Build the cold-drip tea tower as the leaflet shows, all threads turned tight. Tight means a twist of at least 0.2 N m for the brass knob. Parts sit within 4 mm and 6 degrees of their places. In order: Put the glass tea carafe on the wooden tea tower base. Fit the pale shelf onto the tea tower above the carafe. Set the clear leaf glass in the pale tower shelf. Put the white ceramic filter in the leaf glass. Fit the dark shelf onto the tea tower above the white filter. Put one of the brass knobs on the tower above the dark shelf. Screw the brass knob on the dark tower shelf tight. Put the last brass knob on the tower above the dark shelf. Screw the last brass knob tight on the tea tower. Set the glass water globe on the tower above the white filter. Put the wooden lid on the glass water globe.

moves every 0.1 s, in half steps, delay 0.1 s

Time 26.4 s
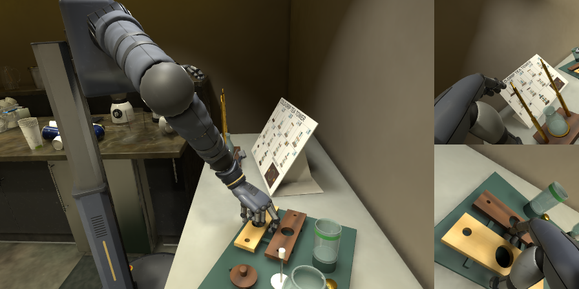C522 R521625404500600499586499449065t515507625i524586625m506587625r490540566l479539560e477520366 L464548575539583460425554539096t515512623i521394624m504394625r487393622l472396602e355542588

Rt500504500i500495500m500495500
Rt500504500i500495500m500495500
Rt500504500i500495500m500495500
Rt500499500i500501500m500499500
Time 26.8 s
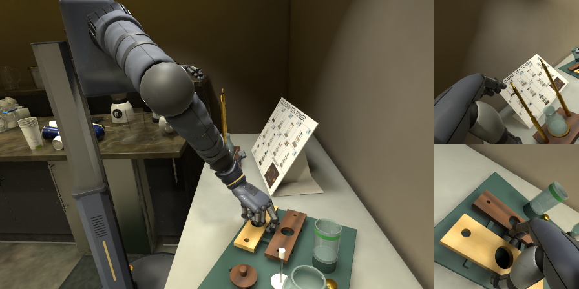C522 R521625404500600499586499449055t515510625i524580625m506581625r490540566l479539560e477520366 L464548575539583460425554539096t515512623i521394624m504394625r487393622l472396602e355542588

Rt500508500i500497500m500497500r500500499l500500499
Rt501517498i499493499m500494498r500500497l501500497
Rt501524497i499489499m500490498
Rt501522497r500500497l501501497
Rt501522497i499487499m500488498r500500497l501500497
Rt501522496l500500498
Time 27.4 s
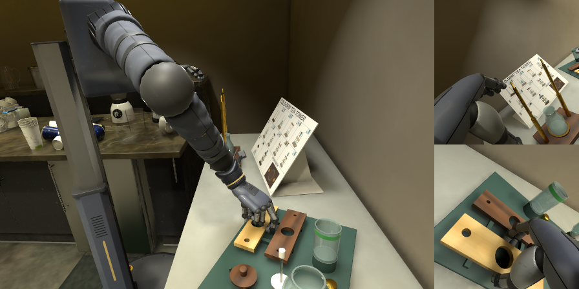C522 R521625404500600499586499449053t515512625i524580625m506580625r490540563l479539557e477520366 L464548575539583460425554539096t515512623i521394624m504394625r487393622l472396602e355542588

Rr500500497l500500498
hold
R501498502t502523496r500500497l500501498
R501474507
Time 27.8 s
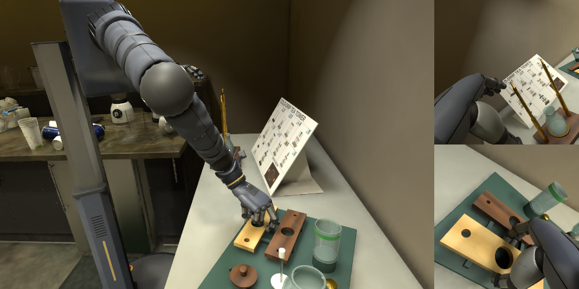C522 R521625404500600499586499449053t515512624i524579626m506579625r491540560l479539554e477520366 L464548575539583460425554539096t515512623i521394624m504394625r487393622l472396602e355542588

R502448519500498500500
R500434546500494500500i499488498r499501498l500501498
R498432572500492500500
R498434585500492500500
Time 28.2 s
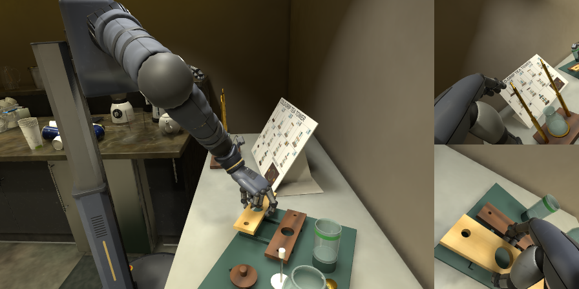C522 R521614411500600499588499452052t515512624i524579626m506579625r490541557l479541552e477515365 L464548574539583460425554539096t515512623i521394624m504394625r487393622l472396602e355542588

R496440589500492500500r500502499l500501500e523510520
R495442591500490500500e528514526
R492442590500490500500
R491442589501490502500
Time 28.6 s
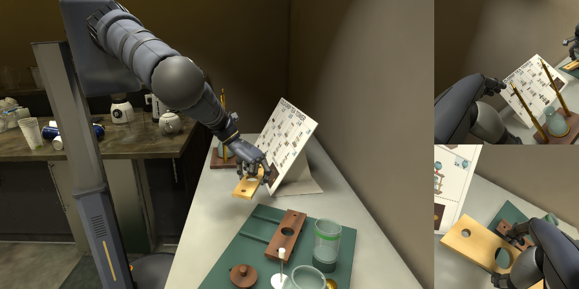C522 R520600430501600499591499458052t515512624i524579625m506579625r490543556l478542551e481517369 L465548575539583460425554539096t515512623i521394624m504394625r487393622l472396602e355542588

R491440589501490502500
R491438589500490500500
R492436587500492500500
R494434583500492500500e543520565
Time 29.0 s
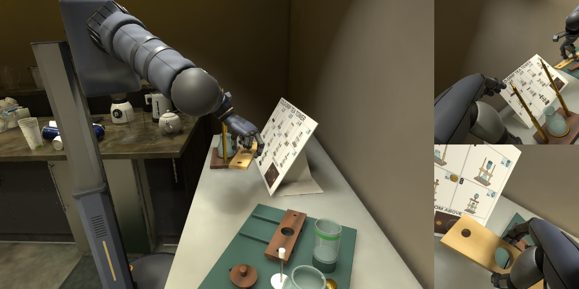C522 R518586449500600499593499464052t515512624i524579625m506579625r490543556l478542551e488524378 L464548575539583460425554539096t515512623i521394624m504394625r487393622l472396602e355542588

R494432583500490500500e547514570
R496430582500490500500e547510575
R495430581500490500500
R496430579500490500500e551484584
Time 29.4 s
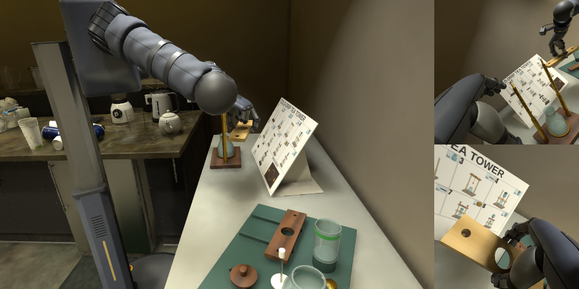C522 R517570467501600499596499471052t515512624i524579625m506579625r490543556l478542551e497528393 L464548575539583460425554539096t515512623i521394624m504394625r487393622l472396602e355542588

R496430582501492502500e566440588
R496432585501492502500e569410591
R493436585500490500500e555410592
R488442588500490500500e539422594
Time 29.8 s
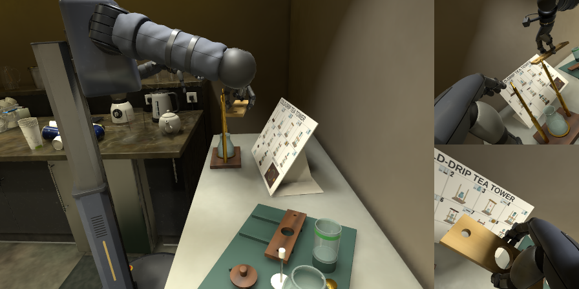C522 R516555485500600499597500477052t515512624i524579625m506579625r490543556l478542551e510517412 L465548575539583460425554539096t515512623i521394624m504394625r487393622l472396602e355542588

R483446592500490500500e527430599
R479454596500490500500e518428598
R473464598501490502500e506424602
R469474600501490502500e496418602
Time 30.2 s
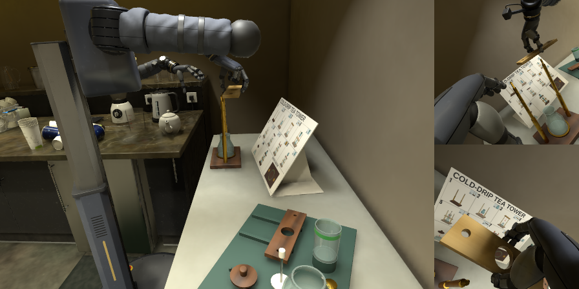C522 R512544506501600499599499485052t515512624i524579625m506579625r490543556l478542551e517501433 L464548575539583460425554539096t515512623i521394624m504394625r487393622l472396602e355542588

R467484600500490500500e485416601
R465496594500492500500e475432598
R466510586503494500500e473466585
R476526557503494500500
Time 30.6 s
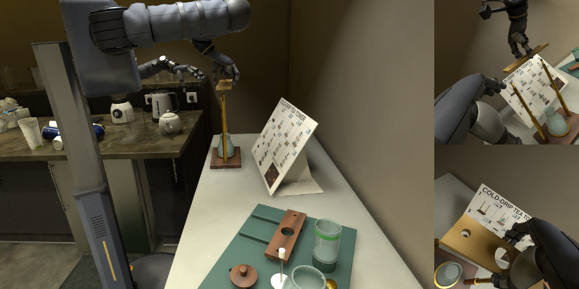C522 R504542527500600499600500491052t515512624i524579625m506579625r490543556l478542551e514484455 L464548575539583460425554539096t515512623i521394624m504394625r487393622l472396602e355543588

R488536527
R498526507
hold
hold
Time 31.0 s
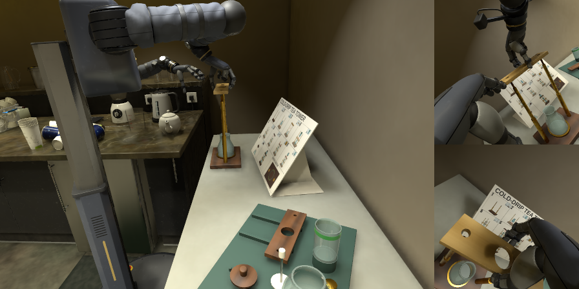C522 R502547533500600499600500493052t515512624i524579625m506579625r490543556l478542551e511486463 L465548575539583460425554539096t515512623i521394624m504394625r487393622l472396602e355542588

hold
R497508500499500498500
R497516500
R500518500
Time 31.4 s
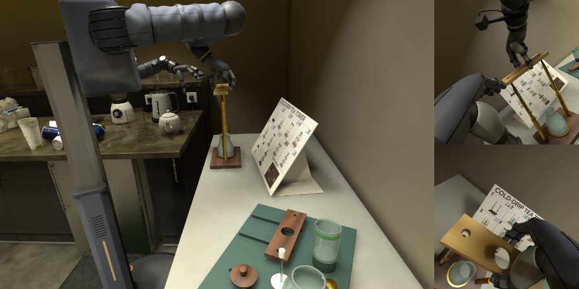C522 R501548533501600499600499493052t515512624i524579625m506579625r490543556l478542551e511486463 L464548575539583460425554539096t515512623i521394624m504394625r487393622l472396602e355542588

R502518499499498498500
R499522498
R497526500
R499528498
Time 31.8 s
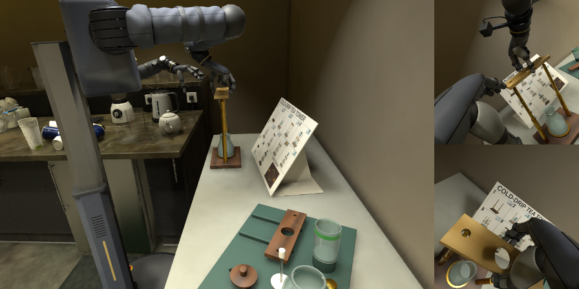C522 R501552533501600498600499494052t515512624i524579625m506579625r490543556l478542551e510489464 L465548575539583460425554539096t515512623i521394624m504394625r487393622l472396602e355542588

R500526500
R500516500
hold
hold
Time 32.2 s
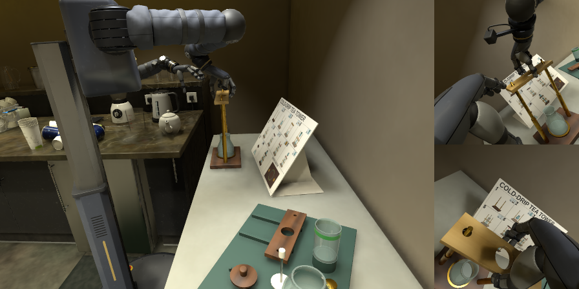C522 R501556533501600498600498494052t515512624i524579625m506579625r490543556l478542551e510492465 L464548575539583460425554539096t515512623i521394624m504394625r487393622l472396602e355542588

hold
R500494500496500501500
R500488500490500500500
Re496486511
R498498501
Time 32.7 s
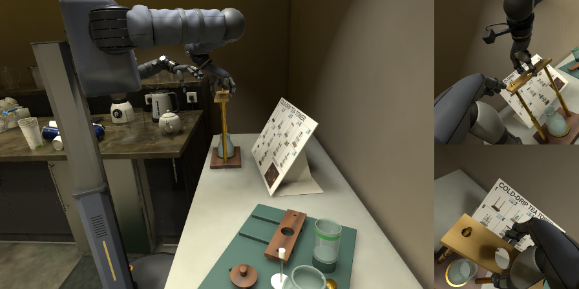C522 R501555533501600495600499494052t515512624i524579625m506579625r490543556l478542551e510491466 L464548575539583460425554539096t515512623i521394624m504394625r487393622l472396602e355542588

hold
hold
hold
hold
R502506499504502499500
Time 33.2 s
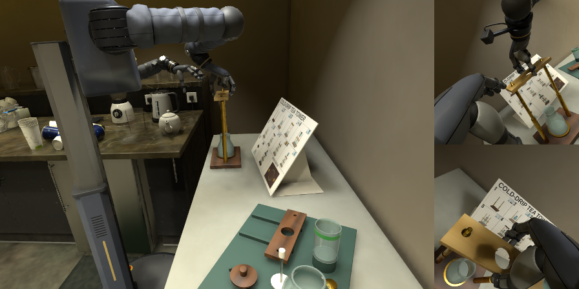C522 R501554533501600494600498494052t515512624i524579625m506579625r490543556l478542551e509490466 L464548575539583460425554539096t515512623i521394624m504394625r487393622l472396602e355542588

R502510499508502501500
R500508497507500499500
R502504499
hold
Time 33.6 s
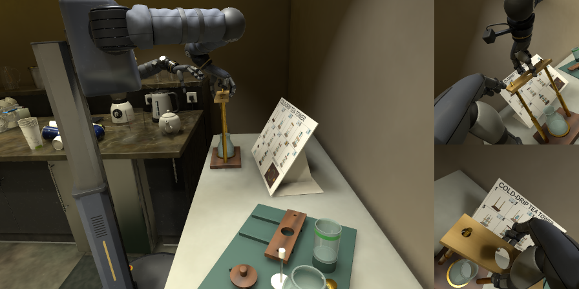C522 R502555533502600498600498493052t515512624i524579625m506579625r490543556l478542551e510491465 L464548575539583460425554539096t515512623i521394624m504394625r487393622l472396602e355542588

hold
R497500500
hold
hold
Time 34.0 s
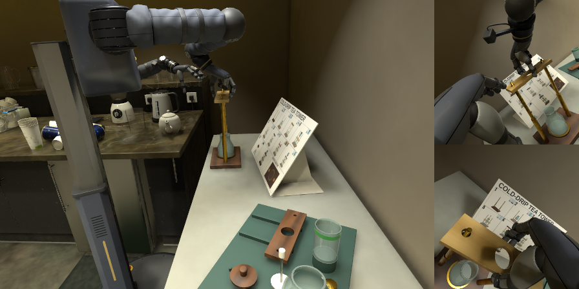C522 R502555533502600498600498493052t515512624i524579625m506579625r490543556l478542551e510491465 L464548575539583460425554539096t515512623i521394624m504394625r487393622l472396602e355542588

R500502497
hold
R502502499
hold
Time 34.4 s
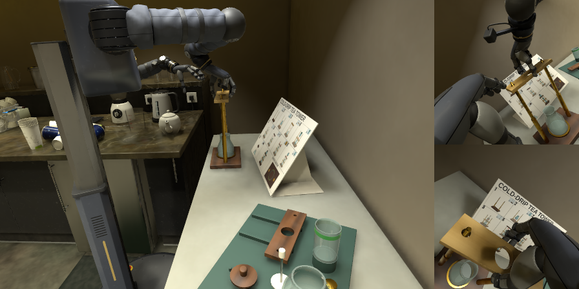C522 R502555533502600499600498493052t515512624i524579625m506579625r490543556l478542551e510491465 L464548575539583460425554539096t515512623i521394624m504394625r487393622l472396602e355542588

R503502500
hold
R500502500
R498500501
R498502501
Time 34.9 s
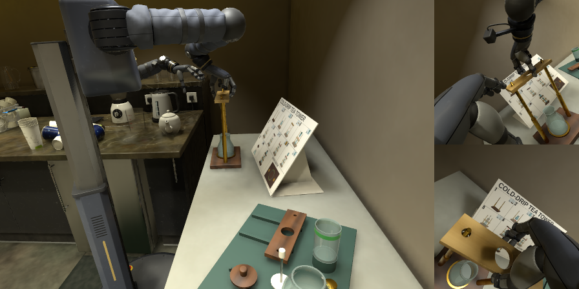C522 R502556533502600498600498493052t515512624i524579625m506579625r490543556l478542551e510491465 L464548575539583460425554539096t515512623i521394624m504394625r487393622l472396602e355542588

R497504500
R499506498
hold
hold
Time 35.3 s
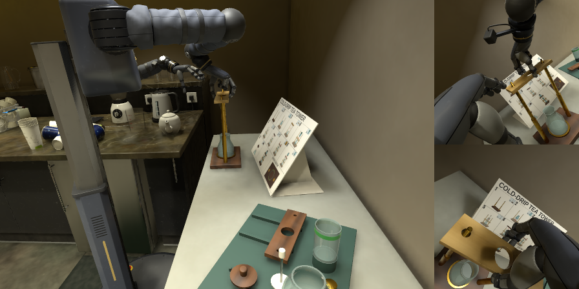C522 R502556533502600498600498493052t515512624i524579625m506579625r490543556l478542551e510491465 L464548575539583460425554539096t515512623i521394624m504394625r487393622l472396602e355542588

hold
R500528500
R499556498
R499568498e495532507
R500566500501500502500e495526507
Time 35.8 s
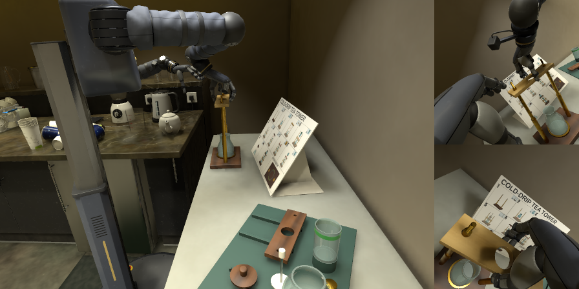C522 R501562533502600498600498493052t515512624i524579625m506579625r490543556l478542551e510495465 L464548575539583460425554539096t515512623i521394624m504394625r487393622l472396602e355542588

R500564500
R500562500
R499564498
R502564499
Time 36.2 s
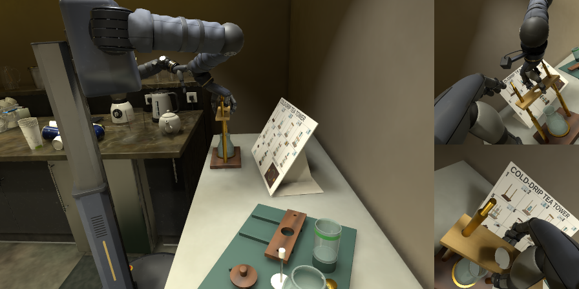C522 R502576533501600499600499493052t515512624i524579625m506579625r490543556l478542551e508502466 L464548575539583460425554539096t515512623i521394624m504394625r487393622l472396602e355542588

R500562500500498500500
R500558500e489526509
R499546498
R499530498
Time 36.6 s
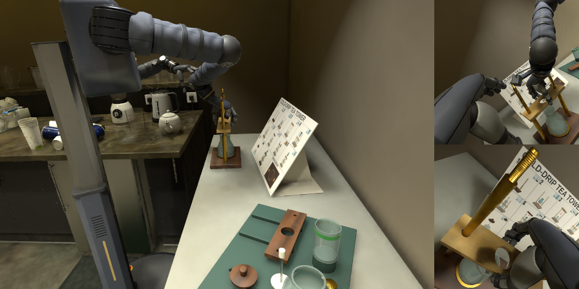C522 R502589533501600498600499494052t515512624i524579625m506579625r490543556l478542551e506509468 L465548575539583460425554539096t515512623i521394624m504394625r487393622l472396602e355542588

R499516498
hold
hold
R500504500t501512499i500494499m499494498
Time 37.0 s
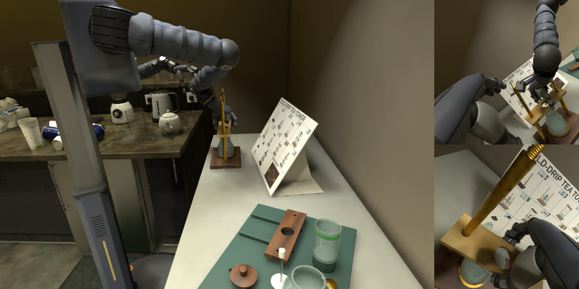C522 R502593533501600499600499494052t516512624i524579625m506579625r490543556l478542551e505512468 L464548575539583460425554539096t515512623i521394624m504394625r487393622l472396602e355542588

Rt499500500i500499500m500499500
Rt500499500i500502500m500502500
Rt500498500i500503500m500503500
Rt500497500i500504500m500504500
Rt500495500i500506500m500506500r500499502l500499501
Rt500497500r500497503l500500503
Rt500499500r500498506l500499504
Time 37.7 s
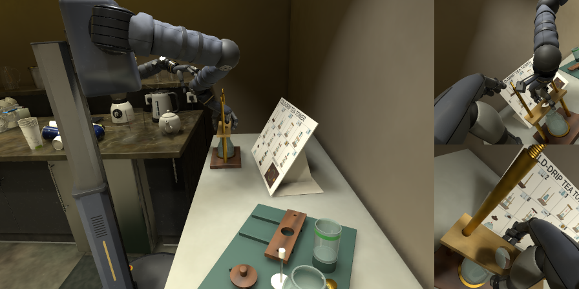C522 R502593533501600499600499494062t515507624i524584625m506584625r490542556l478542551e505512468 L464548575539583460425554539096t515512623i521394624m504394625r487393622l472396602e355542588

Rt500501500r500499504
Rr500500503l501497504
Rr500500502l501498503
Rr500500502l501499503
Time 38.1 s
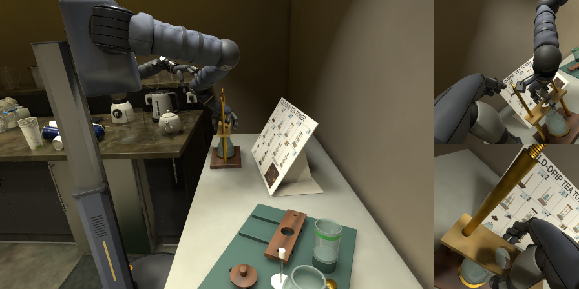C522 R502593533501600499600499494066t515506624i524587625m506587625r490540562l478540556e505512468 L464548575539583460425554539096t515512623i521394624m504394625r487393622l472396602e355542588

Rr500500502
R503488500t500499500i500501500m500501500r500500502
R506464501r500500502l500500501
R520446502500502500500
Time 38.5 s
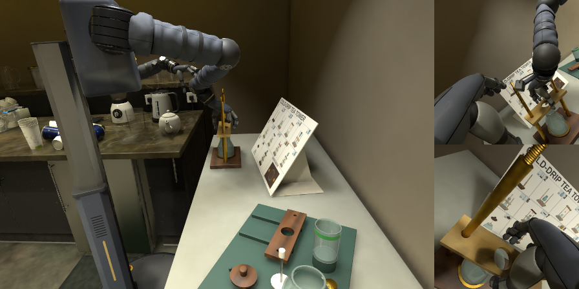C522 R502591533501600499600499494066t515506624i524588625m506588625r490540565l479539559e506511468 L464548575539583460425554539096t515512623i521394624m504394625r487393622l472396602e355542588

R544442504500506500500e516458488
R563446493500506500500e520458477
R577450475501506502500e527458456
R574460449501506502500e531460435
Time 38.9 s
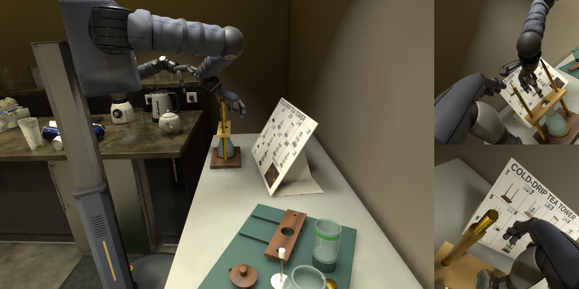C522 R512579532501600499600499491067t515506624i524588625m506588625r490540566l479539560e509503465 L464548575539583460425554539096t515512623i521394624m504394625r487393622l472396602e355542588

R564470427500506500500
R549482410500504500500
R539490403500504500500
R529500398e513484406
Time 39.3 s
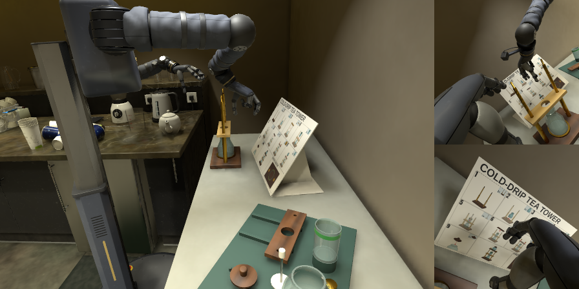C522 R525572516500600499599500487067t515506624i524588625m506588625r490540566l479539560e515497448 L465548575539583460425554539096t515512623i521394624m504394625r487393622l472396602e355543588

R524508397500502500500e507482405
R518512397e501484405
R515514396500502500500
R515514396
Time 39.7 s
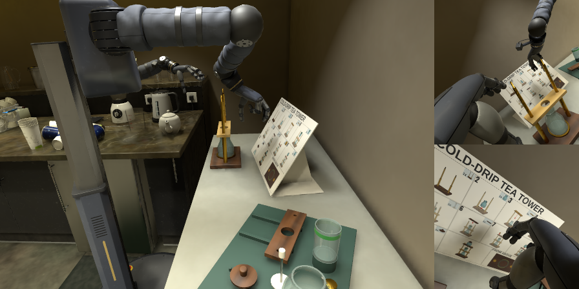C522 R530574493500600500599500486067t515506624i524588625m506588625r490540566l479539560e517494427 L464549575539583460425554539096t515512623i521394624m504394625r487393622l472396602e355543588

R515516396
R514520398500502500500e474496406
R515522396e468492408
R519522398500502500500e462494410
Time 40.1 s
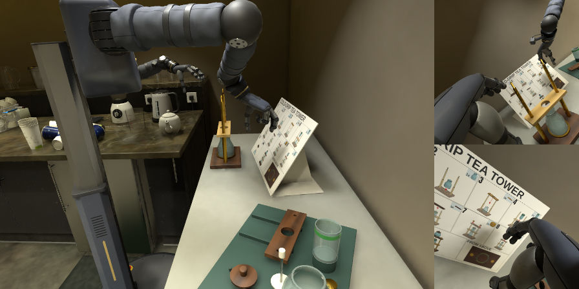C522 R534577471500600500599500484067t515506624i524588625m506588625r490540566l479539560e513493405 L464548575539583460425554539096t515512623i521394624m504394625r487393622l472396602e355543588

R521522400498502501500e458498414
R522522399498504501500
R525522399500504500500e443510415
R528520399
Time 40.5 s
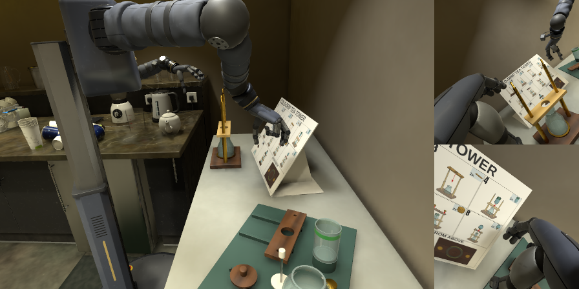C522 R538581449500600499598500482067t515506624i524588625m506588625r490540566l479539560e504493386 L464548575539583460425554539096t515512623i521394624m504394625r487393622l472396602e355542587

R526518398500502500500
R528516399500504500500
R528516399
R526516401500504500500
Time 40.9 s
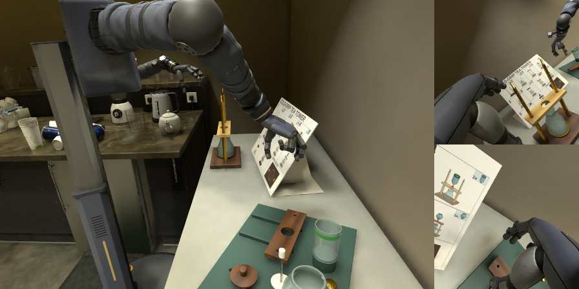C522 R545585427499600500598500480067t515506624i524588625m506588625r490540566l479539560e492494371 L464548575539583460425554539096t515512623i521394624m504394625r487393622l472396602e355542588

R525514399
R525512399
R524512397500504500500
R521512397
